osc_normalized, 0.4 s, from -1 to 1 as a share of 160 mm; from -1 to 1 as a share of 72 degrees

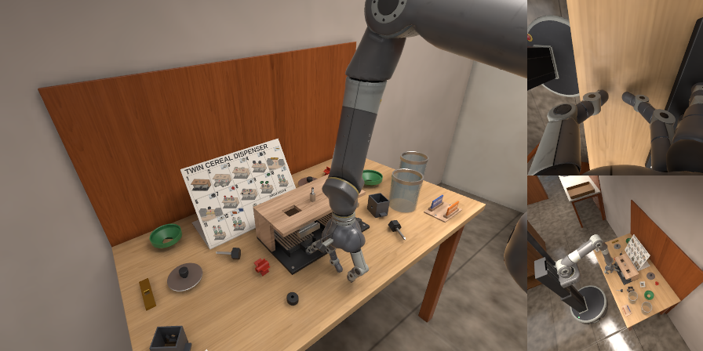R 475 62 32, -11 0 -99, 99 0 -11, 23, tips 0 -24 176, 30 124 158, 0 22 178, -30 124 157. Base. Camera 99 524 678, 76 -44 -48, -53 -84 -8

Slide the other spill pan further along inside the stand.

[0.009, -0.003, 0.003, 0.000, 0.000, 0.000, 0.70, 0.000, 0.000, 0.000, 0.000, 0.000, 0.000, 0.000, 0.000, 0.000, 0.000, 0.000, 0.000, 0.000, 0.000, 0.000]
